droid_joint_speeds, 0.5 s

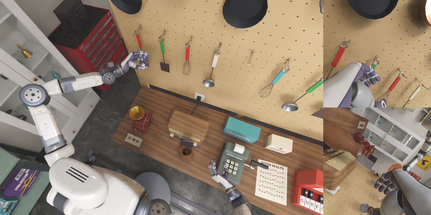R joints 65 97 -115 98 25 59 -51, 409 -425 351, 96 24 -15, -24 97 0, 44, tips 15 17 124, 21 76 125, 4 76 125, -13 76 122, -28 79 109. L joints 133 40 -140 97 -36 -16 -130, 698 120 699, 38 -89 -26, -92 -33 -21, 43, tips 15 -18 124, 21 -76 125, 4 -76 125, -12 -77 122, -27 -79 109. Torso joints 942. Camera 196 -269 1392, 36 26 -90, 41 -91 -10

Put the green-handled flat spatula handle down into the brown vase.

[0.00, -0.01, 0.00, -0.02, 0.01, 0.01, 0.00, 0.54, 0.000, 0.000, 0.000, 0.000, 0.000, 0.000, 0.000, 0.000, 0.000, 0.000, 0.000, 0.000, 0.000, 0.000, 0.000, 0.03, -0.39, -0.10, 0.27, 1.40, -1.03, -0.67, 0.55, 0.000, 0.000, 0.000, 0.000, 0.000, 0.000, 0.000, 0.000, 0.000, 0.000, 0.000, 0.000, 0.000, 0.000, 0.000, 0.001]
